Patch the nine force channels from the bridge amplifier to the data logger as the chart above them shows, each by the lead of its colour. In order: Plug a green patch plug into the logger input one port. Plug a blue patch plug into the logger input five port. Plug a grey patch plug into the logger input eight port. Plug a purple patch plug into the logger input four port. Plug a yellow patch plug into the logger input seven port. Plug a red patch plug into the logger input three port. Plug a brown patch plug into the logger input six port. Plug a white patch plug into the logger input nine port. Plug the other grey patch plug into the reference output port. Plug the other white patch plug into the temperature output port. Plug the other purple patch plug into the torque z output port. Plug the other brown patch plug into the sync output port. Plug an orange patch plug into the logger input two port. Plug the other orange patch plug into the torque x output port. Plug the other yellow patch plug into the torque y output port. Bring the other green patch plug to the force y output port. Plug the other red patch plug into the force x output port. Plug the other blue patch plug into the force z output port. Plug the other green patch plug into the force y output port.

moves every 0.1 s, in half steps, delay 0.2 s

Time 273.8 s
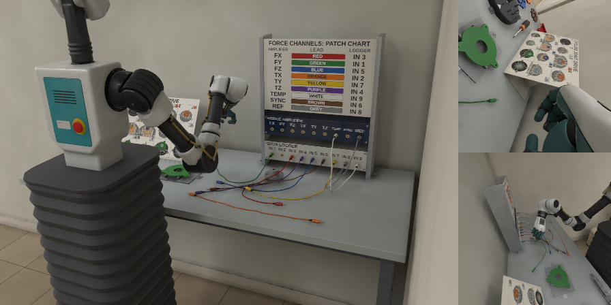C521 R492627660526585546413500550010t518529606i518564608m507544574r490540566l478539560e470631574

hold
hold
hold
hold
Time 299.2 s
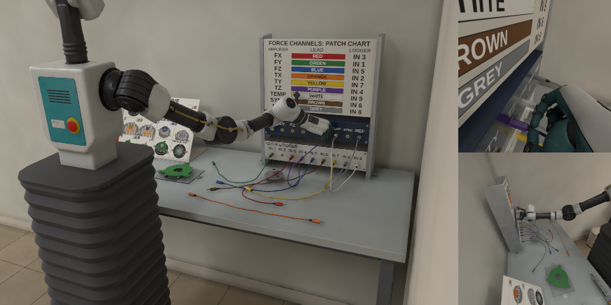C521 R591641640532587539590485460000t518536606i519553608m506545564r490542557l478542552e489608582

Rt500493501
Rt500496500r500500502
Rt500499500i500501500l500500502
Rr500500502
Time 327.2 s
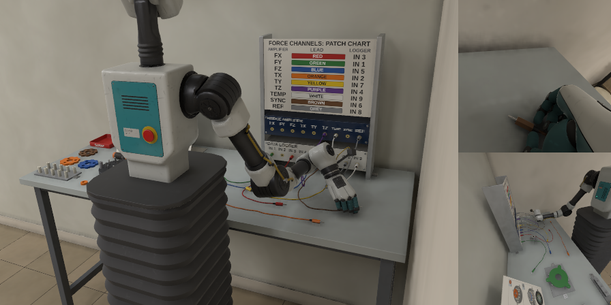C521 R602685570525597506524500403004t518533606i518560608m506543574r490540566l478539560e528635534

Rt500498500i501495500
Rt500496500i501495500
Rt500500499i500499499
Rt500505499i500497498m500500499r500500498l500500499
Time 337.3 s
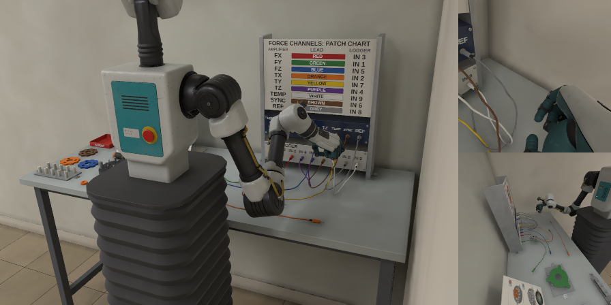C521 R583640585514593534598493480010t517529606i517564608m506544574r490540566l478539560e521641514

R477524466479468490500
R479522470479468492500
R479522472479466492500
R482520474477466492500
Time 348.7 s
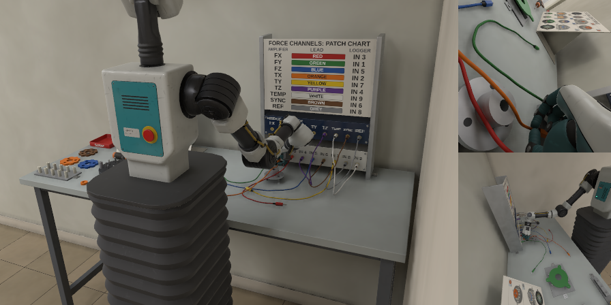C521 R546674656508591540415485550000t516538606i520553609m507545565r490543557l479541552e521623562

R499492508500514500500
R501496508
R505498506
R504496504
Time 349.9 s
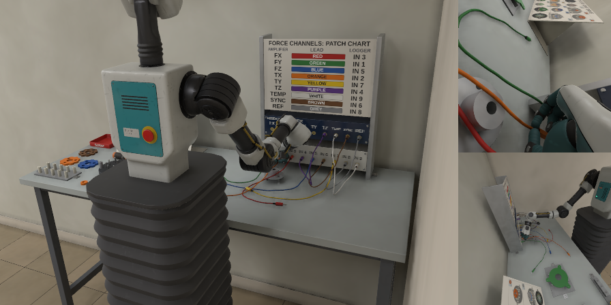C521 R547672659514589544418485556000t517537606i519553609m507545564r490543557l479541552e519626561

hold
R500492504
R501494506
R503494506
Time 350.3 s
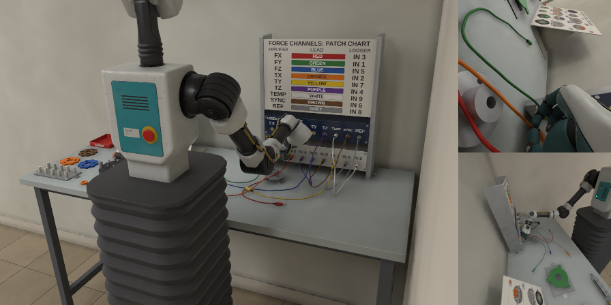C521 R548670659515585550415485550000t518537606i520553609m507545563r490543556l478541551e520627559

R501494506
hold
hold
hold
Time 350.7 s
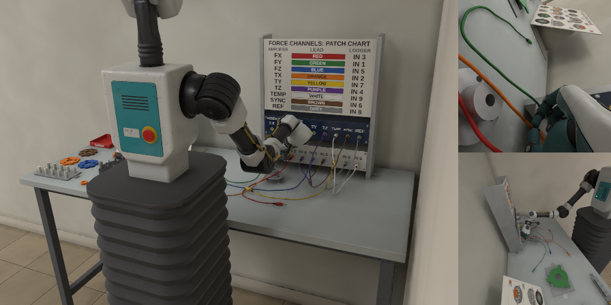C521 R548670659515585550415485550000t518537606i520553609m507545563r490543556l478541551e520626559

R501492506
R503490512
R505488516
R508488519
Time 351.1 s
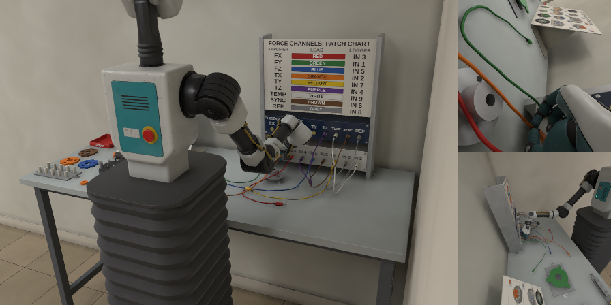C521 R548670659515585550415485550000t518537606i520553609m507545563r490543556l478541551e520626559

R508490521
R510490523
hold
hold
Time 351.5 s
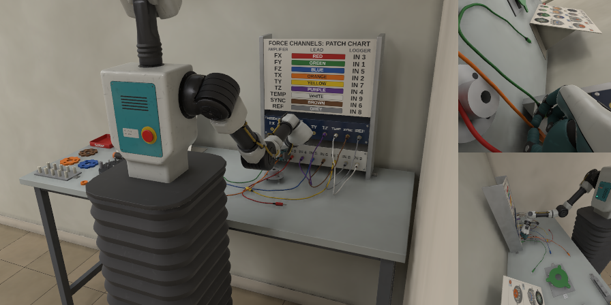C521 R549669661515585550415485550000t519537606i520553609m507545563r490543556l478541551e521624561

R505490514
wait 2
R501492508
R498494500
R496496496502500500500
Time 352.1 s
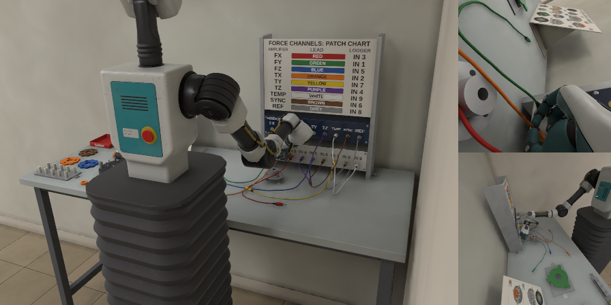C521 R549669661515585550415485550000t519537606i520553609m507545563r490543556l478541551e521623562

R493496495
hold
Rt501508497i501492495r500501499
R496496496t501505498i501494497
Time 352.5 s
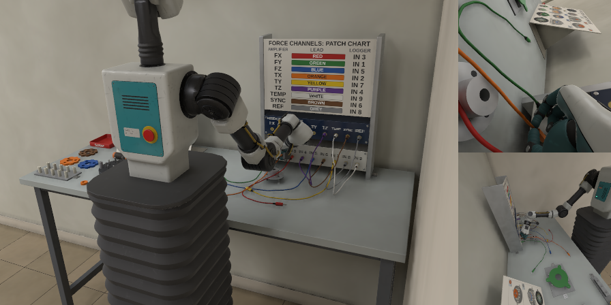C521 R549669661515585551415485550000t518537606i519553609m507545563r490543556l478541551e521625561

Ri501495497m500500501r500500501
Rl501500501
R496498500t500504498i500496497m500500502
R498498504t500499499i499502498m500499505r500499502l501499503
R499496506t500494500i499509499m499500506r500498504l501497504
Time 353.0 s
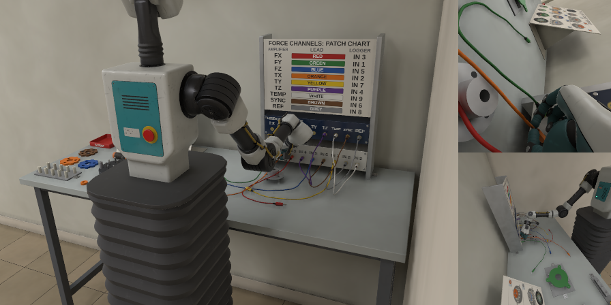C521 R549669661515585551415485550000t517537607i520553609m507545564r490543557l478541551e521625560

Rt500493501i498511499m499500506r500498507l500498506
R498496502t500493502m500500502
Rt500497500m500500502r500499505l500500504
Ri500501500m500500502r500500502l500500503
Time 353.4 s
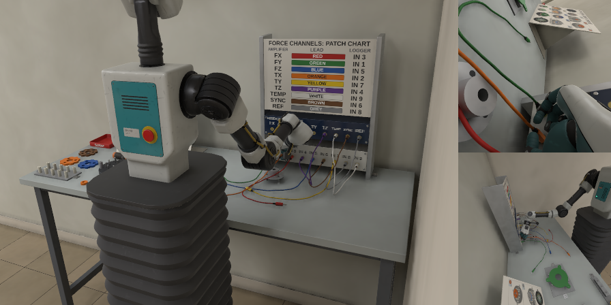C521 R549669662515585551415485550007t517531607i518563608m506544571r490541563l479539556e521624561

Rl500500503
R500494500m500500502l500501503
R498476496m500500502
R497454492t501499500l499501501
R495428486t500499500
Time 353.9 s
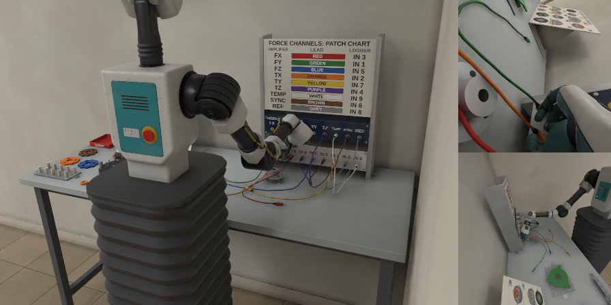C521 R549669661515585551415485550010t517530606i518565608m506544573r490540566l479539560e521625561

R492412479l500500499
R493396472498502500500
R497388468498506502500
R508394457495512507500l500500499
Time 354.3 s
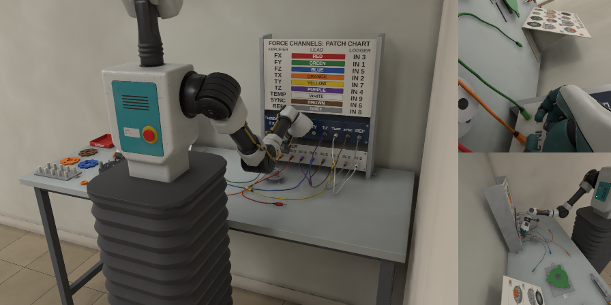C521 R548658659515585551415485550010t518529606i518565608m506544574r490540566l478539561e520627559

R519406448491520511500
R531434443487528515500
R535460443488532519500
R535480443486534519500
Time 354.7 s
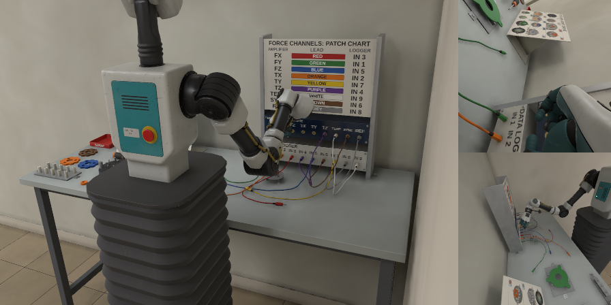C521 R550638651516587547419483557011t517529606i518565608m506544574r490540566l479539560e524627555

R533488445488534519500
R529490447488534519500t500501500
R526490449488534519500
R522490450488534519500
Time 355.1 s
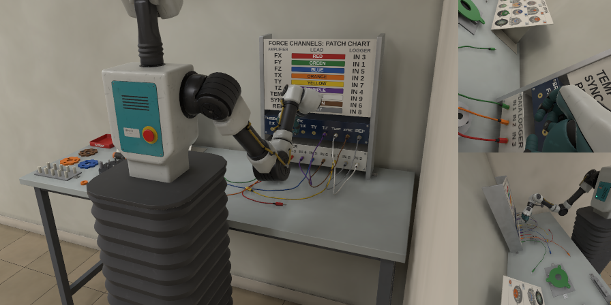C521 R557633640514592536437480575011t517529606i518565608m506544574r490540566l479539560e531629547

R518490450488534519500
R512490451488534519500
R508490453490534519500
R502492454490534521500
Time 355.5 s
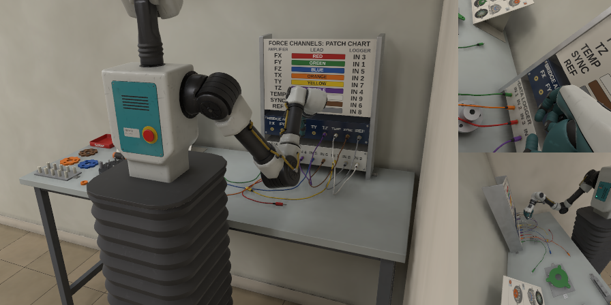C521 R562632629508596526459479589010t517530606i518565608m506544574r490540566l479539560e536629537

R496492454490534521500
R488490455488532521500
R480490456488532521500
R472490454488532523500
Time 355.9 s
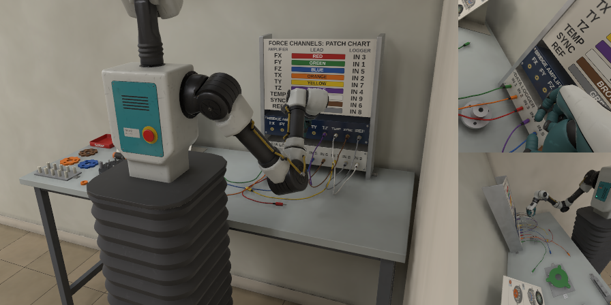C521 R563631620499598518483482597010t517530606i518565608m506544574r490540566l479539560e540630527

R464490453488532523500
R457490448486532523500
R455488446486528521500
R459488442488524519500
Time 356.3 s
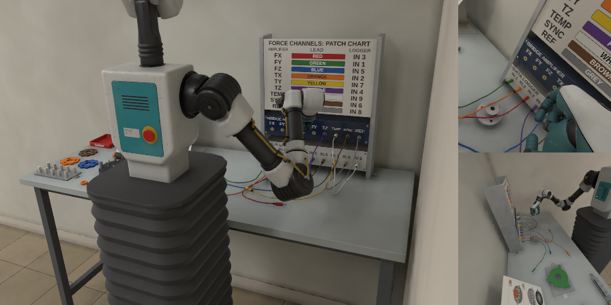C521 R558629611488598512507489599010t517530606i518565608m506544574r490540566l479539560e542630518

R469488445491516515500
R482492457495508509500
R491492473
hold
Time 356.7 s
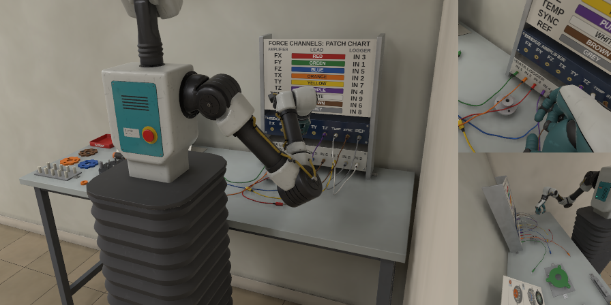C521 R550628599477597507525498597010t517530606i518565608m506544574r490540566l479539560e547625505

R496496498
hold
hold
hold
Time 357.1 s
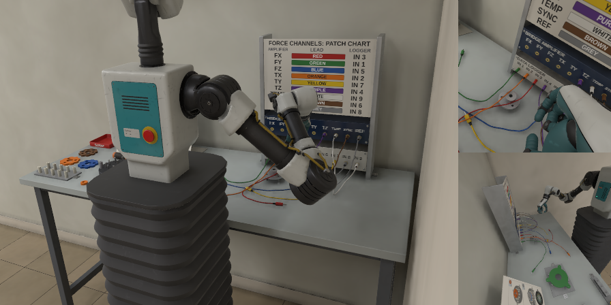C521 R549627595475597507526500597010t517530606i518565608m506544574r490540566l479539560e552619497

hold
hold
R498498504
hold
hold
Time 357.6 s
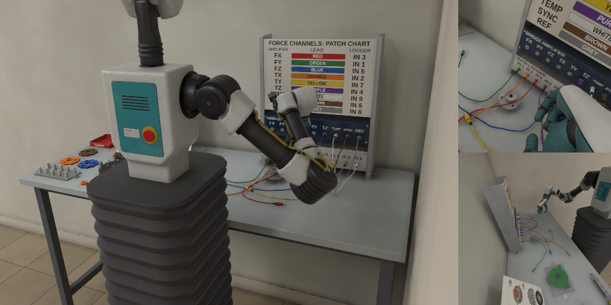C521 R549627595475597507525500597010t517530606i518565608m506544574r490540566l479539560e552618497

R496498504
hold
hold
B500502500
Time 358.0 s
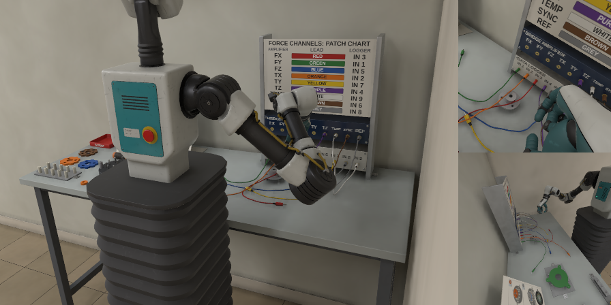C521 R549627596475597507525500597010t517530606i518565608m506544574r490540566l479539560e552619498

B500509500
B500520500
R490496505 B500531500
B500541500
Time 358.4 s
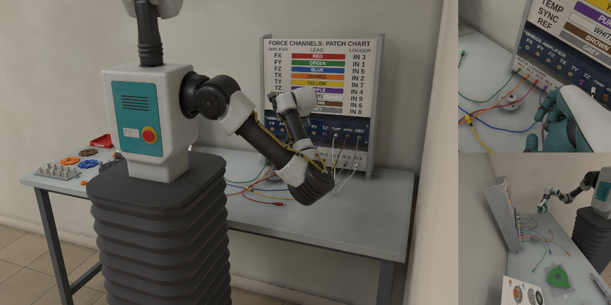C521 R547627597475597507525500597010t517530606i518565608m506544574r490540566l479539560e548620500

B501549500
B501556500
B500560500
B500565500
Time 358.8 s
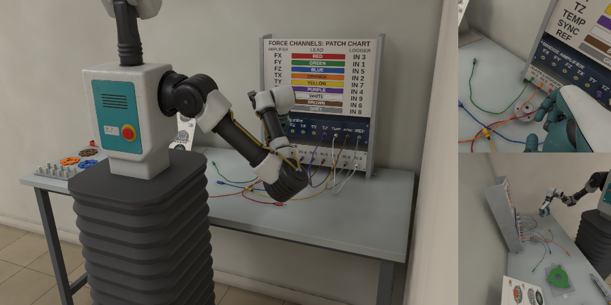C521 R530627604475597507525500597010t517530606i518565608m506544574r490540566l479539560e535621507

B501567500
B501566500
B500565500
B500561500
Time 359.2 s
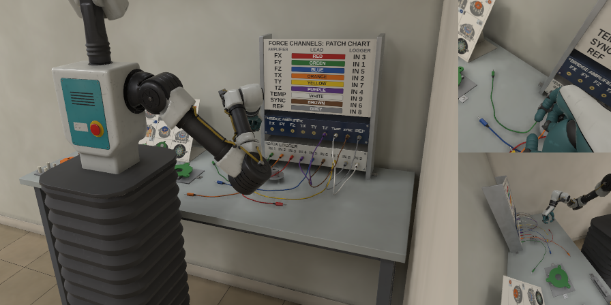C521 R506627616475597507525500597010t517530606i518565608m506544574r490540566l479539560e511620517

B501556500
B501549500
B500539500
B500531500
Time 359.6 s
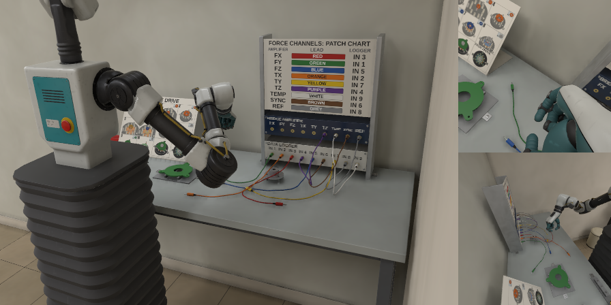C521 R483627626475597507525500597010t517530606i518565608m506544574r490540566l479539560e488619527

B500520500
B500510500
hold
hold
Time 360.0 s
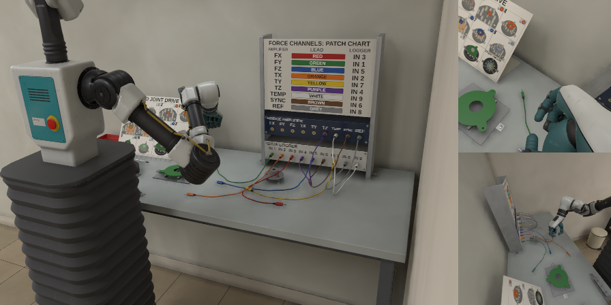C521 R472627631476597506525500597010t517530606i518565608m506544574r490540566l479539560e476618533

hold
hold
hold
hold
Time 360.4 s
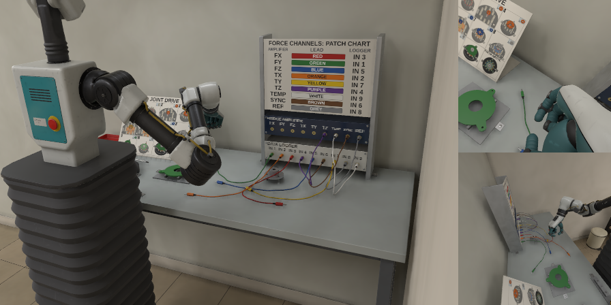C521 R473627631475597507525500597010t517530606i518565608m506544574r490540566l479539560e476618533

hold
hold
R495512494
R489526485
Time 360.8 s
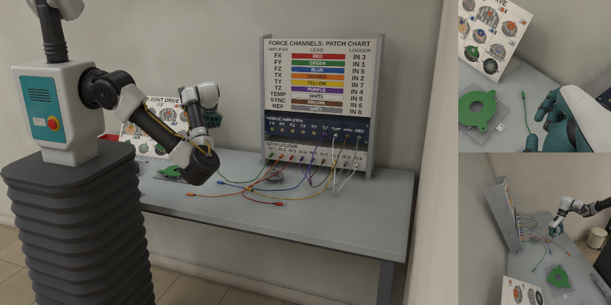C521 R472627631475597507525500597010t517530606i518565608m506544574r490540566l479539560e475619533

R482544474
R479558466
R476574458
R474584454
